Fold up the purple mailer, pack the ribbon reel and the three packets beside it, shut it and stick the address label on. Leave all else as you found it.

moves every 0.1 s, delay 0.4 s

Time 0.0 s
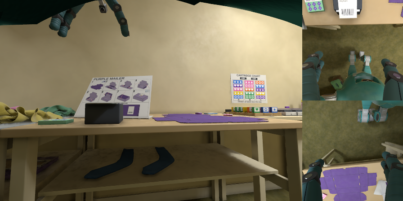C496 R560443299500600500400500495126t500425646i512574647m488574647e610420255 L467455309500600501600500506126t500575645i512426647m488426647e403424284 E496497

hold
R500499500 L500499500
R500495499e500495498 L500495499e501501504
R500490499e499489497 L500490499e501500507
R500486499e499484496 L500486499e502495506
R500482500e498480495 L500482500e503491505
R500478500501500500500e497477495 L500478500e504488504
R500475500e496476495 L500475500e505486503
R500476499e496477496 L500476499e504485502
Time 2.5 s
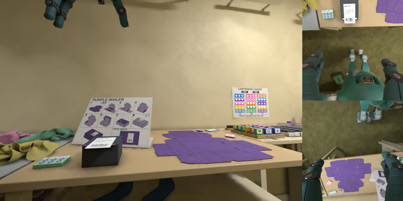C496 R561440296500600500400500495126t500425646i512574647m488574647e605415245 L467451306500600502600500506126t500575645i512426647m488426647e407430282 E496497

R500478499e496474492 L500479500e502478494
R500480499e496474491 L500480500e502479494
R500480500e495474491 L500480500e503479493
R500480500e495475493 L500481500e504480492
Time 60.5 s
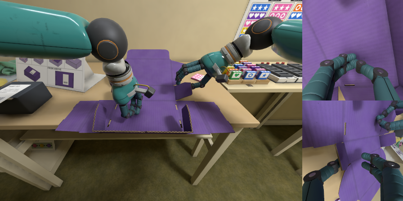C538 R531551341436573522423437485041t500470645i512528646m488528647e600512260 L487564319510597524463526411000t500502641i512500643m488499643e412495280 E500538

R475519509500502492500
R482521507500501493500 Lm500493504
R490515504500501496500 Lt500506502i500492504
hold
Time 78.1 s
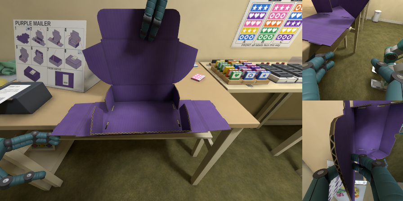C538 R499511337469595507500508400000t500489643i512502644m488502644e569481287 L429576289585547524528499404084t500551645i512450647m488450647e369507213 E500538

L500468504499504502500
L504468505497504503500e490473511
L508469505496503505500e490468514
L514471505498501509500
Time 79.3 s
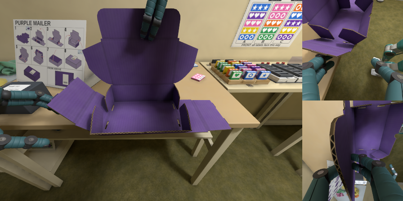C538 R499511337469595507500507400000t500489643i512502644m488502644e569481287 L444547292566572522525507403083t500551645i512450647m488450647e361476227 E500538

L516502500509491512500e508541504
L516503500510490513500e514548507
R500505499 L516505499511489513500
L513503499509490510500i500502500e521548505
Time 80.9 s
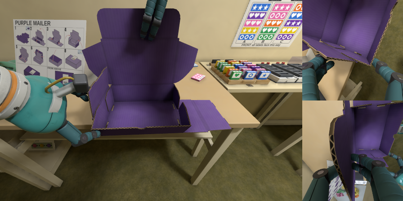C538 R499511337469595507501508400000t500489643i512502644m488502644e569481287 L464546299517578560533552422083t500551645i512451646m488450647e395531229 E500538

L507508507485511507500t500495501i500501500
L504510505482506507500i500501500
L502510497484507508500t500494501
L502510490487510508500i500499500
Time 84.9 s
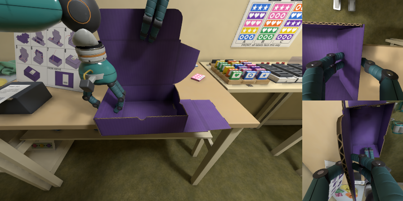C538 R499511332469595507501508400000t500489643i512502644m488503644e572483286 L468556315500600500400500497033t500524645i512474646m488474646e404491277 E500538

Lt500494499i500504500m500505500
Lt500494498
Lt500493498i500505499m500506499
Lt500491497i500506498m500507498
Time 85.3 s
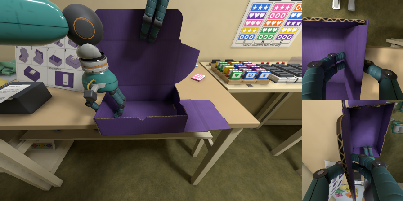C538 R499511332469595507501508400000t500489643i512502644m488503644e572483286 L468562315500600500400500497026t500520644i512477646m488478646e405493276 E500538

L499503499t500489497i500507498m500508498
L498503499t500489496i500507498m500508498
L498503499t500488496i500508498m500509498
L498502499t500488496i500509498m500510498
L497502499t500487495m500511497
Lt500486495i500510497m500512497
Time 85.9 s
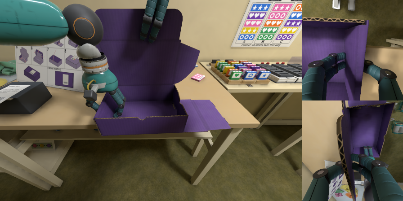C538 R499511332469595507501508400000t500489643i512502644m488503644e572483286 L467562315500600500400500497024t500519645i512478646m488479646e405493276 E500538

L497501499i500512496m500513496
Lt500485494m500514496
R500506500 L497501499
L497501499t500484493i500514496m500515495
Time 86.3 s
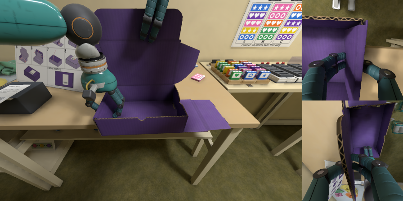C538 R499511332469595507501508400000t500489643i512502644m488503644e572483286 L467561315500600500400500497022t500518644i512479646m488479646e404493276 E500538

L497500499
L496500499t500483492i500515495m500517494
hold
L497499500t500482492i500517495m500518494
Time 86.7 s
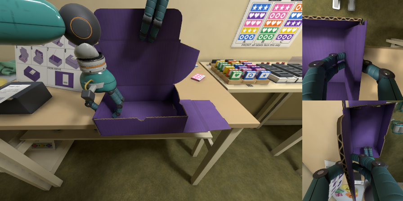C538 R499511332469595507501508400000t500489643i512502644m488503644e572483286 L466561315500600500400500497021t500517644i512479646m488479646e404493276 E500538

L497499500t500481491i500517494m500519493
Lt500481491i500517494m500519493
Lt500480490i500517494m500518493
hold
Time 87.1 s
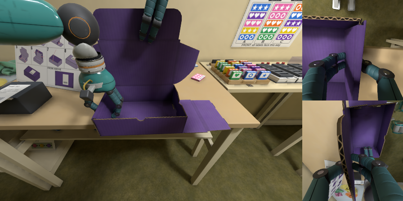C538 R498511332469595507501508400000t500489643i512502644m488503644e572483286 L466561315500600500400500497019t500516644i512479646m488479646e403493276 E500538

Lt500482491i500513495m500514495
hold
Lt500480490i500514495m500515495
Ri500484492m500478487 Lt500479488i500515494m500517493
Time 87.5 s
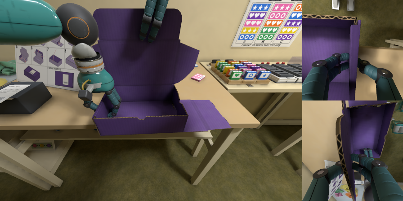C538 R499511332469595507501508400000t500489643i512502644m488503644e572483286 L465561315500600499400500497004t500509642i512488644m488488644e403493275 E500538

L502498501t500478487i500516493m500518492
Lt500477487i500517493
Lt500476486i500517492m500519491
hold
hold
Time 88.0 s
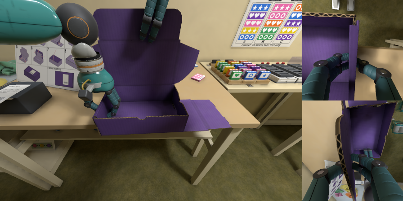C538 R499511332469595507501508400000t500489643i512502644m488503644e572483286 L465561315500600500400500497004t500509643i512488644m488489645e403493275 E500538

L501502500t500480490i500513495m500515494
L501504500t500486494i500509497m500510497
L501504501t500490496i500505498m500507498
L501504501t500492497i500504499m500505499
Lt500494498i500502499m500503499
L501504501t500495498i500501499m500502499
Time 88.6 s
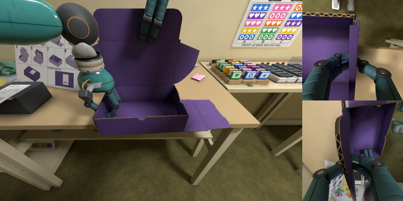C538 R499511332469595507501508400000t500489643i512502644m488503644e572483286 L465561315500600499400500497004t500510643i512489645m488489645e403493275 E500538

Lt500496498
Lt500497499i500501500m500501500
R500501501500500500500 Li500500501
hold
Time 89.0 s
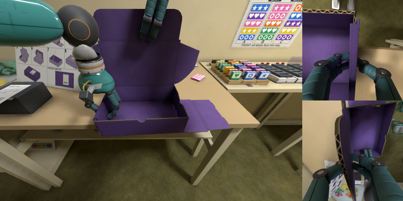C538 R499511332469595507501508400000t500489643i512502644m488503644e572483286 L465562315500600500400500497005t500510644i512488645m488489645e403493276 E500538

hold
hold
Li500501499
R500500500 Lt500495498i500502499m500502499
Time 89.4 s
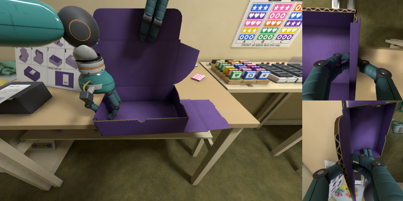C538 R499511332469595507501508400000t500489643i512502644m488503645e572483286 L465562315500600499400500497007t500511644i512487645m488488645e403494275 E500538

hold
hold
hold
R500504500t500519491i500487493m500483490 L500501500t500492498i500504499m500505499
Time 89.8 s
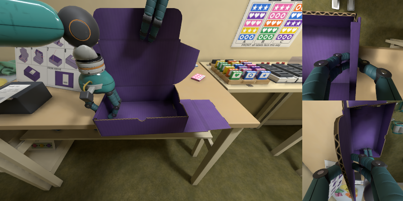C538 R499511332469595507501508400000t500489643i512502644m488503645e572483286 L465562315500600500400500497007t500511644i512487646m488488646e403494275 E500538

R501506500499500500500t500507497i500495498m500494497 L500500500t500483492i500511495m500512495
R500506500t500499500i500501500m500501500 Lt500474485i500519491m500520491
R501504500t500498500i500502500m500502500 Lt500473484i500520491m500521490
R504495500t500497500i500504500m500503500 Li500520491
R507482499t500496500i500504500m500504500 Lt500474484
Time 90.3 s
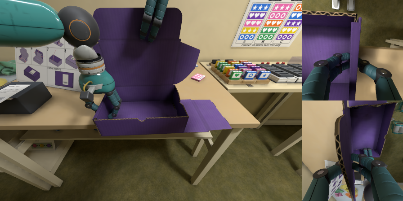C538 R499511332469595507501508400000t500489643i512502644m488503645e572483286 L465562315500600500400500497006t500511644i512488645m488488645e403494275 E500538

R511468498t500487501i500517501m500516501 Li500520490m500521490
R513461497t500487501m500516501 L499500499500501500500
R513460497t500491501i500514501m500513501e510471503 L499500498500503500500
R512464497i500507501m500507501e510470502 L499501497500504500500
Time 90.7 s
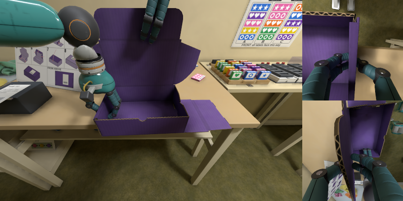C538 R499511332469595506501507400001t500486644i512504645m488505645e573482286 L465562315500600499400500497003t500509644i512489645m488489645e403494275 E500538

R507478499 L500501497500503500500
R502493500t500502501
R500501500t500504500
hold
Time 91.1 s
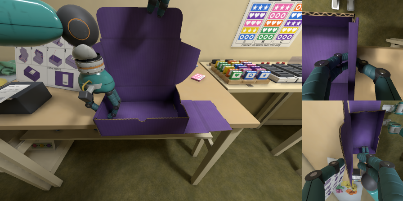C538 R505495331469595506501507400029t500473645i512519646m488520646e576473287 L465562315500600500400500499003t500509644i512489645m488489645e403493275 E500538

Rt500502500
hold
L499501500
R500500499
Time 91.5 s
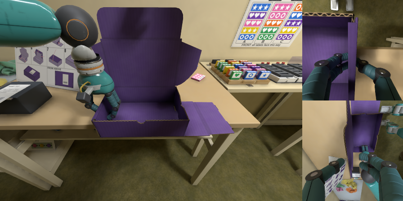C538 R507489331469595506501507400031t500474646i512522646m488522646e577468287 L465562314500600500400500502003t500509644i512489645m488489645e402493275 E500538

hold
hold
hold
R521503494494514502500t500492500i500509500m500509500e524498494 Lt500486493i500511495m500511495
R541506487487527504500t500483500i500518500m500517500e543502487 L500500500t500501500i500501500m500501500
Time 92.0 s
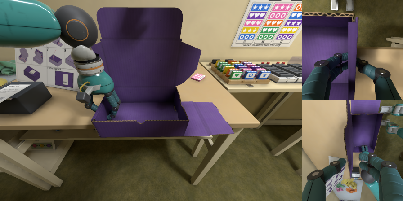C538 R507489330469595506501507400029t500476646i512522646m488522646e577468287 L465562314500600500400500502003t500509644i512489645m488489645e402493275 E500538

R548509484484531505500t500476500i500525500m500524500e546510483 Lt500502500i500499500m500499500
R546512484484531504500t500480500i500521500m500521500 L500499500t500502500i500497500m500497500
R544515484484532504500 Lt500502500i500496500m500496500
R542517484484532504500 L500497500t500508500i500492500m500492500
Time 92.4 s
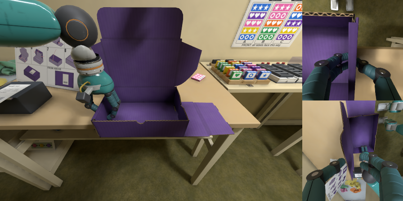C538 R513490328468595505486501401037t500472646i512526646m488526647e582468286 L465562314500600500400500502004t500509644i512488645m488489646e402493275 E500538

R540522483484531504500m500502500 L501486500t500509500
R538527483484531505500 L502473500500498500500t500507501i500496501m500495501
R535532483484531505500 L506461501499492500500t500504501i500498501
R532536483483531505500 L511456501499484500500
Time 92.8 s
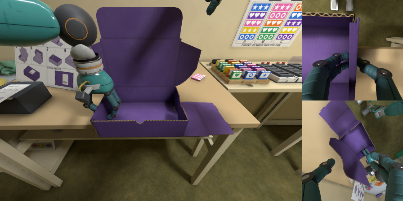C538 R532495321462592500443476422081t500450646i512549647m488549647e601474277 L465562314500600500400500502011t500513645i512485646m488485646e402493275 E500538

R528537482482530505500 L516466501500476500500
R525538482481529506500e521519463 L519482501500471501500
R523537481480529508500e518519463 L519495502500469501500
R521536480480528509500 L517502502500468501500
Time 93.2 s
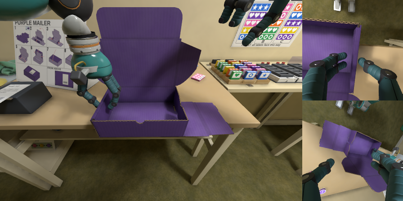C538 R547506314455589498419459458083t500449646i512550647m488550647e617481262 L466551314500600500400500497024t500521645i512479646m488480646e401488277 E500538

R519537480479527509500 L513509501500468500500
R518536480479526509500 L510514501500468500500
R517536479479526510500 L506521501500468501500
R515536479479526511500 L503525501501469501500
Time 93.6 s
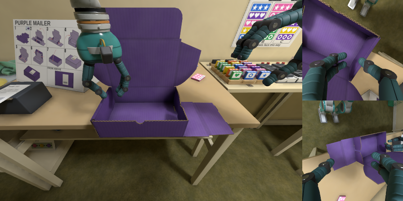C538 R558522305445583496417446511083t500449646i512550647m488550647e627489245 L474541314500600500410500457025t500522645i512479646m488479647e407486280 E500538

R513537480479526511500 L500533501501472501500e504517494
R511537481479525511500 L500537501501477500500e504518493
R509538483479526512500 L500533501500485500500e504516494
R505540486479526512500 L500524500500494500500
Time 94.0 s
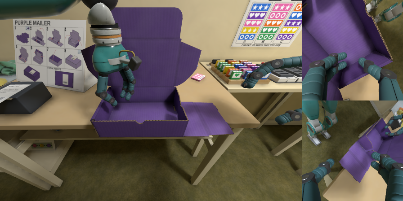C538 R566540295430571497444448565083t500449646i512550647m488550647e632495229 L478548315500600499446499416025t500522645i512479646m488479647e412492280 E500538

R501541490479525511500 L499512500
R496542493479525511500 L499504499500500500500m500499500
R492537498482521509500
R491529502487516506500e490516495 Li500499501
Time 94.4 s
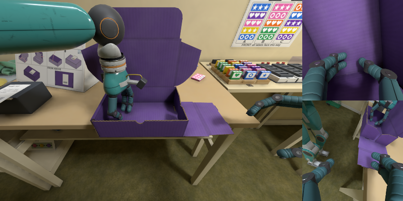C538 R570556287418557507485467593083t500449646i512550647m488550647e632502214 L479563316500600499473499404025t500522645i512479646m488479647e415500278 E500538

R494516502493509503500e495507499 Lt500501500
R498505501 Li500498501m500498501
R500500501
R500500500500500500500
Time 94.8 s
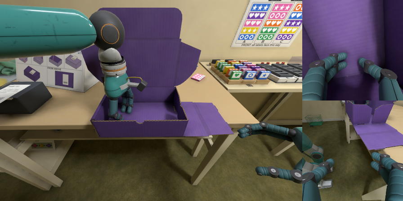C538 R568571285415549519518494598083t500449646i512550647m488550647e627513206 L479564316500600500474500404025t500522645i512480646m488480646e415501277 E500538

L499505499
L499507499
L499508499i500497502
L499510498m500497502
hold
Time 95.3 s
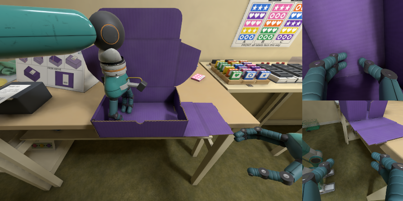C538 R567576285415547523526501597083t500449646i512550647m488550647e626515206 L479564316500600500474500404025t500522645i512480646m488480646e415501277 E500538

L499510498t500500501m500496502
Li500496502
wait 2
R494503503 L499511498i500495502m500495502
R489506503
R486507503501500500500 Li500495503
R486506504
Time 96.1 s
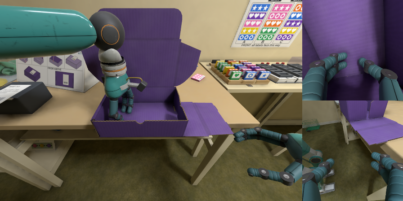C538 R567576285415547523526501597083t500449646i512550647m488550647e626515206 L479564316500600500474500404025t500522645i512480646m488480646e415501277 E500538

R486504504 L499510499
R487500504 Li500494503m500494503
R493487504500499500500
R499474504500497499500
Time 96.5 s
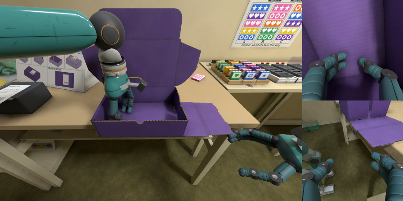C538 R562578286415547523526500597083t500449646i512550647m488550647e624517207 L479564316500600500474500404025t500522645i512480646m488480646e415501277 E500538

R501468503499496498500 Lm500493502
R498467503498496497500 Li500493502
R494467504497496496500
R490467505497497494500e514473517 Li500492502m500492502
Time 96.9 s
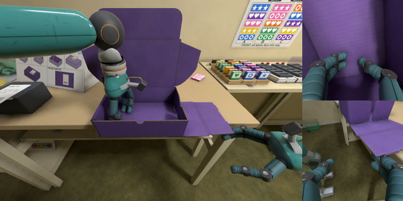C538 R558575288415547522525500597083t500449646i512550647m488550647e623518208 L479564316500600500474500404025t500522646i512480646m488480647e415501277 E500538

R485470505498499490500e514468519
R479474504500502486500
R476479503503504484500 Li500492503
R475484501506505484500i500501500 Lm500492502
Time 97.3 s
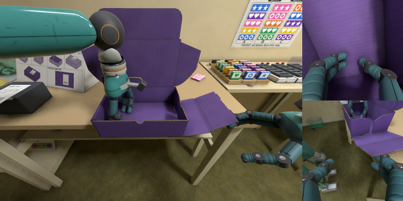C538 R556560289417553515519502598083t500449646i512550647m488550647e629509212 L479564316500600500474500404025t500522646i512480646m488480646e415501277 E500538

R477489501508507485500 L499511499
R478494502509508485500
R478498501510509485500 Lt500501500
R478500501512511486500e477542511 Li500491503m500491502
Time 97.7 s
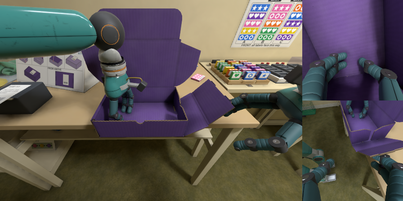C538 R548550290431569520523495597083t500449646i512550646m488550647e634495221 L479564316500600500474500404025t500522646i512480646m488480646e415501277 E500538

R479502501513513486500
R480504500513514486500
R481504502511512487500i500498501 Lm500491503
R482503505508509488500
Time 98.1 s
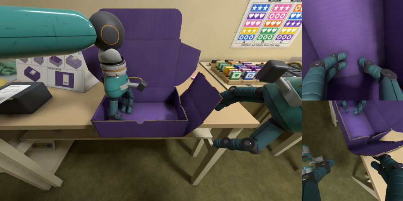C538 R538548290451579538531475592084t500449646i512551646m488550647e632497229 L479564316500600500474500404025t500522645i512480646m488480646e415501277 E500538

R484501515501501489500i500497501
R487498526493492491500 Li500490503
R489496525491485492500i500498500 Lt500502501
R489497516493482491500
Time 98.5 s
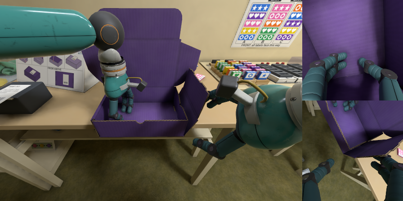C538 R530548291475577559540452578084t500449646i512552647m488550647e616518234 L479564316500600501474501404025t500522645i512480646m488479646e415501277 E500538

R490500509494481491500
R490502505494481492500 Lm500491503
R491505505489485492500i500501500
R493509506483491492500 Li500489504
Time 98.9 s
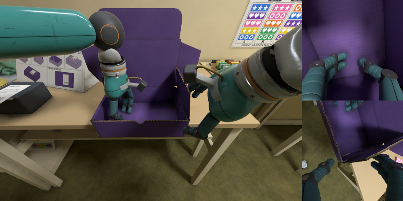C538 R525547299479583552526453584083t500449646i512549647m488550647e607517248 L479564316500600501474501404025t500522645i512480646m488479646e415501277 E500538

R496511502483492490500
R498513497488489490500
R499510496493491493500
R499507497i500499500 Lm500490503
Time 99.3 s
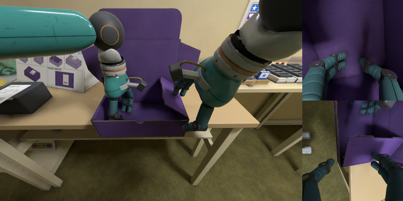C538 R521548301479592534495464593083t500449646i512549647m488550647e604511258 L478564316500600501474501404025t500522645i512480646m488479646e414501277 E500538

Rm500495501
Rm500494501 Li500488503
Rm500493501
R499503502494498498500t500506500i500494500m500490501
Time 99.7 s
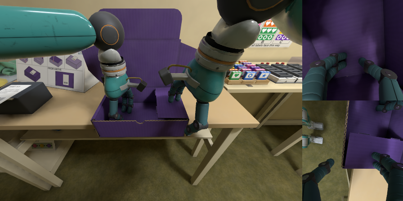C538 R521551300487597519481479596086t500449646i512550647m488554646e597507266 L479564316500600501474501404025t500522645i512480646m488479647e414501278 E500538

R498497504485493494500t500510500i500489500m500486501
R497492506478488490500i500488500m500486501e474479527 Lt500503501
R499492506479483489500t500506500i500488500m500486501e475468530
R501495506484479490500t500504500i500488500m500487501e480462527 Li500488503
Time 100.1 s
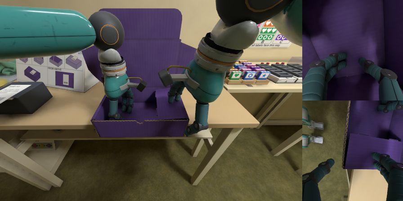C538 R520551300488597519481479596086t500449646i512550647m488555646e597507266 L479564316500600501474501404025t500522645i512480646m488479647e414501277 E500538

R504498507490475493500t500503500i500490500m500488500e484470518 L499511499
R504501508495472495500t500509500i500495500m500488500e487483510 Li500487503
R502503508498471496500t500502500m500499500
R502503508499471498500t500512498i500490498m500493499
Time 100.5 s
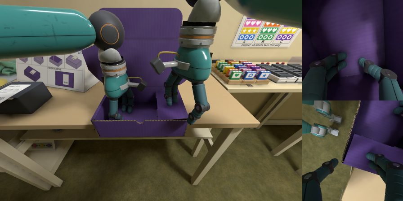C538 R520547302501600491460509591064t500459646i512537647m488543647e589498276 L479564316500600501473501404025t500522645i512480646m488479647e415501277 E500538

R502503509499471499500t500523493i500481495m500484497 Lm500490503
R501503511500471500500t500534487i500474491m500477493
R501504511501471502500t500498502i500506502m500502502
R501504511501471504500i500514504m500511504 Lt500504501
